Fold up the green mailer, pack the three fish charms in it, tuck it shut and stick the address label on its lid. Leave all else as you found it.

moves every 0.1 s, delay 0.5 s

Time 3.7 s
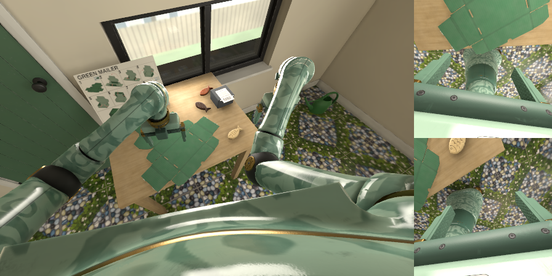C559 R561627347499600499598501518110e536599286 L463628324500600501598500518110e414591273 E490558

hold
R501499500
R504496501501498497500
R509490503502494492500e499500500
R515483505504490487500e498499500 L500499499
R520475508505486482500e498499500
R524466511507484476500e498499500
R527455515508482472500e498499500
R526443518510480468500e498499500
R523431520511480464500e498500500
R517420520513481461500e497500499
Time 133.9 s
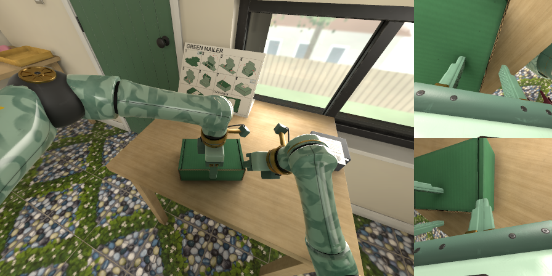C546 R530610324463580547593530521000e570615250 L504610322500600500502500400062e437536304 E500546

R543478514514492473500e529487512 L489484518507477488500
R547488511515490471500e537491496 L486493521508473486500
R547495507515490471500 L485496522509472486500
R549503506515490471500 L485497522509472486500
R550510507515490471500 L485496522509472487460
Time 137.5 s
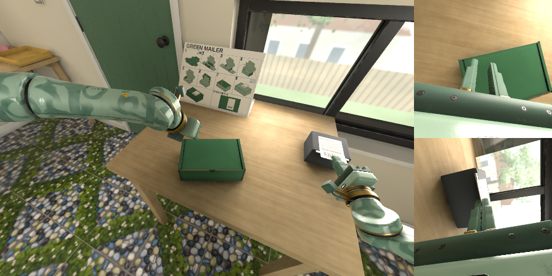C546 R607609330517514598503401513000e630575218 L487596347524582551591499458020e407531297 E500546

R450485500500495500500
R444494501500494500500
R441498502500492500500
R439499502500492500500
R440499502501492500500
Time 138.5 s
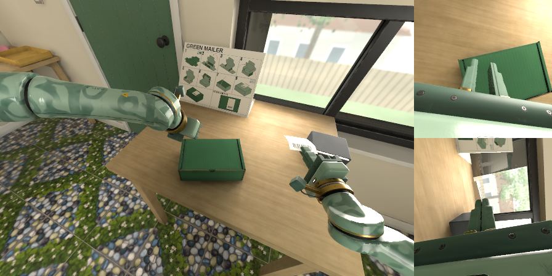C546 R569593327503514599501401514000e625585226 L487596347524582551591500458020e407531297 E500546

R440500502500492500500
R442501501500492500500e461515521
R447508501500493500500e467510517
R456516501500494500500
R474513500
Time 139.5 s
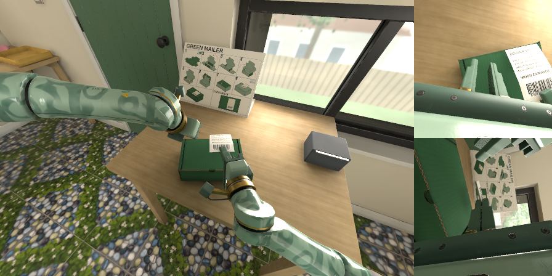C546 R509596329477514596497401513000e585612247 L487596347524582551591499458020e407531297 E500546

R500500500
hold
hold
hold
Re510493514
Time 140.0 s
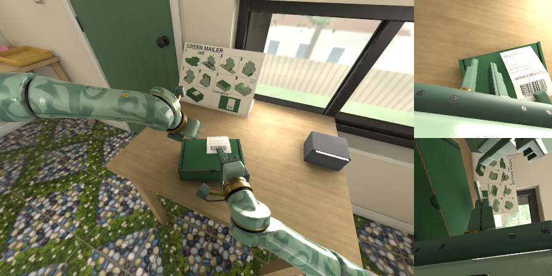C546 R508597329477514596497401513000e583613247 L487596347524582551591499458020e407531297 E500546

Re517486527
Re518482531
Re515480530
Re513479530
Re510480527
R501500501
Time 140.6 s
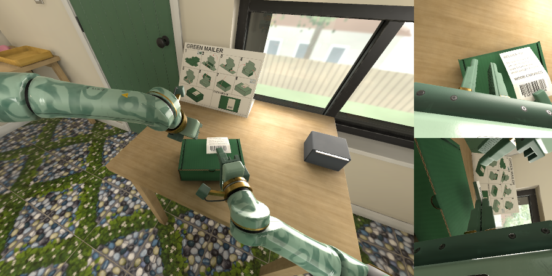C546 R508597329477514596497401513000e585612249 L487596347524582551591499458020e407531297 E500546

hold
hold
R499504498500499500500
R499510498500498500500
R500512498
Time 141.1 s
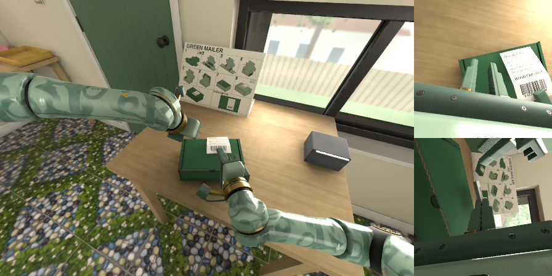C546 R508597328477514596497401513000e592601265 L487596347524582551591499458020e407531297 E500546

R500512499 L502500500
R499511498 L511502502
R499510497e500501499 L522505505
R500509497e501500500 L528506506501499500500
R501507498 L528507506
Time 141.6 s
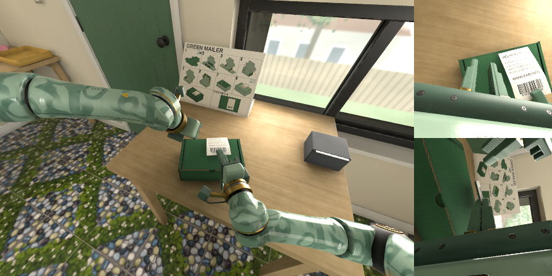C546 R508600328475514596497401513000e593600265 L487596347524582551591499458020e407531297 E500546

R500505498 L527506505
R500504498 L526507505
R500503498 L521514504
L515520503
L507519501
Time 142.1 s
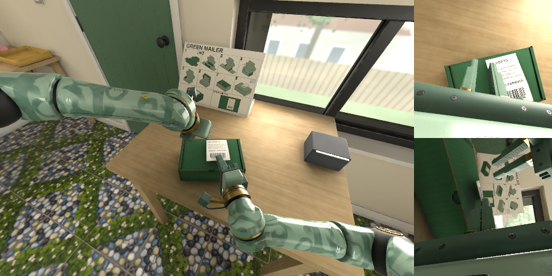C546 R508605327475514596497401513000e594601264 L496598349524582552591500458020e415533300 E500546

L502515500
L500508499
hold
hold
R500498499500500500512
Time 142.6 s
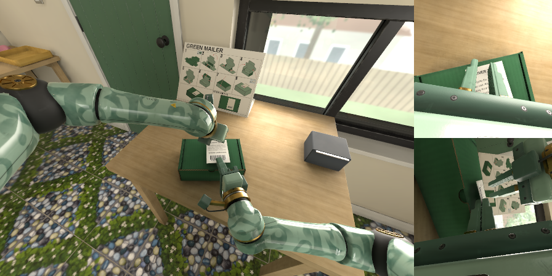C546 R508607327475514596497401513000e594601263 L507605352524582552591500459020e427538303 E500546

R501496498499499499500
R508495489495493498500
R517496481491488497500
R519497486488487495500
R516498497487488493500
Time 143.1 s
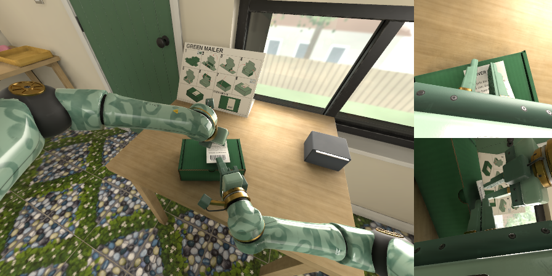C546 R508607327475514596497401513000e594601263 L508608352524581553591500459020e428541304 E500546

R515499503487488493500
R516499503487489493500
R516499503486489493500
R514499504487490493488
R509501509492494496500
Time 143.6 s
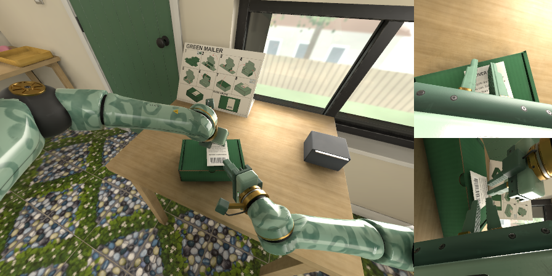C546 R514605322462528588488404526012e606593263 L508608352524582553591500458020e428541304 E500546

R504504514
R501508511e498498504
R500509504
R499509500
R500509499
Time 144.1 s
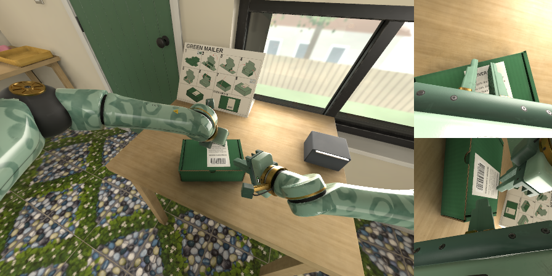C546 R522605324451552570470415542000e619573267 L508608351524582553591500458020e428541304 E500546

R500505500
hold
hold
R500504500
R500505500 L499502499
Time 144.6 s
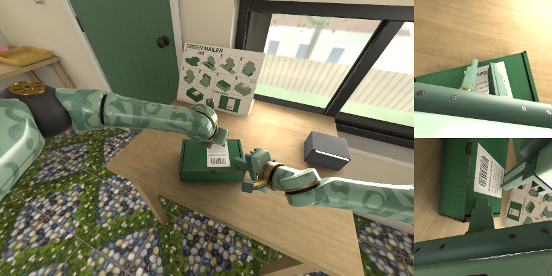C546 R522609327451553569469415543000e619572268 L508608352524582553591500458020e428541304 E500546

L499502491
L499502482
L499503476
L500503475e498496500
L500503475
L500503474
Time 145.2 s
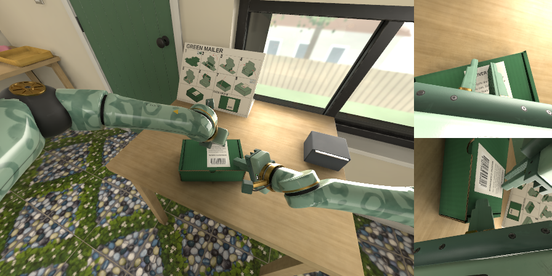C546 R522610327450552570470415542000e619573268 L508608351524581553591500459020e428541304 E500546

L500503474
L500503475
L500502475
L500502476
L500502485
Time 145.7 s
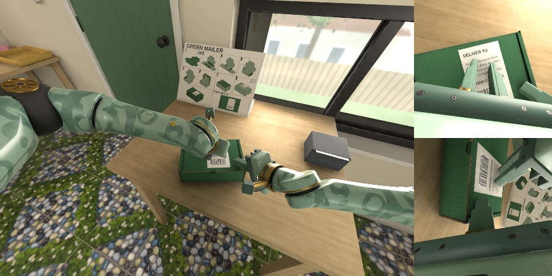C546 R522609327450552569470415542000e619572268 L508608340524581554591500459020e427540303 E500546

L500502494
hold
hold
R502482501 L499480499
R505461500498501499500 L495460499499499500500e494466496
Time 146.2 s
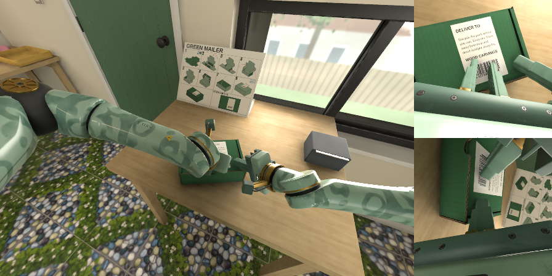C546 R522609327450552569470415542000e619572268 L508608328524581553591500459020e426539304 E500546

R520456496498502498500 L479458498500495500500e482463492
R537467492496503497540 L462471496500491500540e470474489
R546476491495504497540 L451483496500489500500e462485487
R550480492495504497540 L446488496500488501500
R551482491495504497520 L445489496500488501500
R548482490495503497500 L446489495500488500500
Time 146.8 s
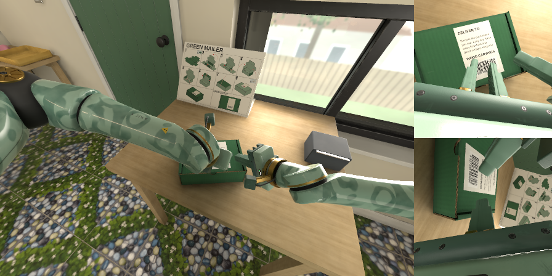C546 R523602327451553569470415544000e620568268 L507601326524582553591500459020e425533302 E500546

R530489494496502498500 L446490495500488500500
R511496499 L445490496500488501500
L444491496499487501500
L448491496499488501500
L468494497500492500500
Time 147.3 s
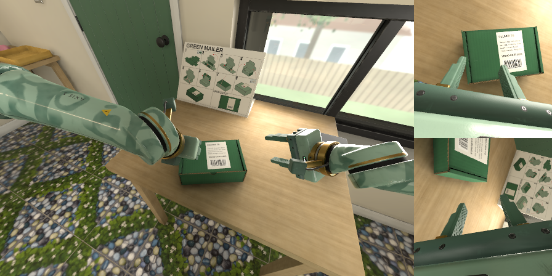C546 R547588323458561567468421552060e634550251 L482590324513582556597500477060e405523294 E500546

L488498498
R501501500 L498500500
L499500500500500501500
hold
L500500500
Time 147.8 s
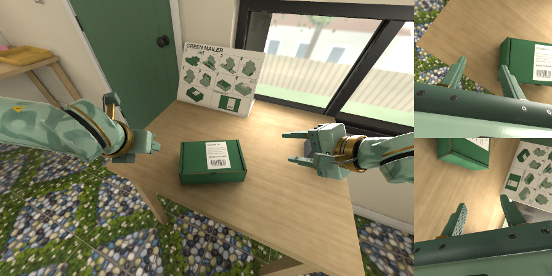C546 R555585322461564566468423556060e636545244 L456585322503582557600500496060e384522278 E500546

hold
hold
hold
hold
hold
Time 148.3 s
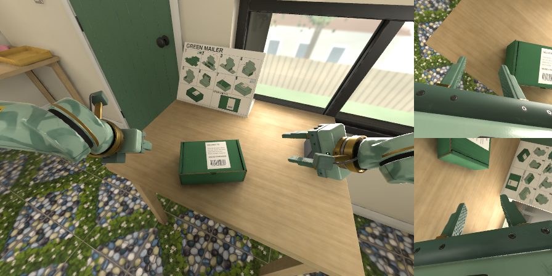C546 R555585322461564566468423556060e636545244 L451584322500582558600500501060e382523276 E500546

hold
hold
hold
hold
hold
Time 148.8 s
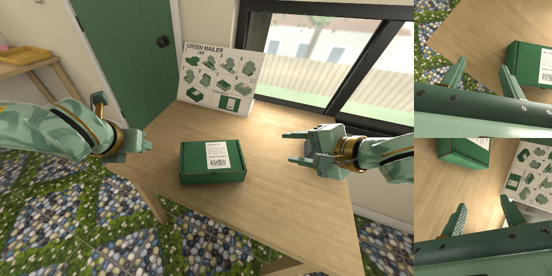C546 R555585322461564566468424556060e636545244 L451584322500582558600500501060e382522276 E500546

hold
hold
hold
hold
hold
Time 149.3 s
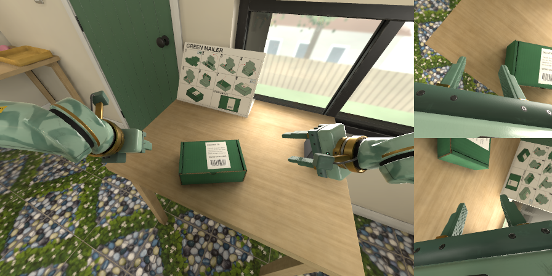C546 R555585322461564566468423556060e636545244 L451584322500582558600500501060e382522276 E500546

done
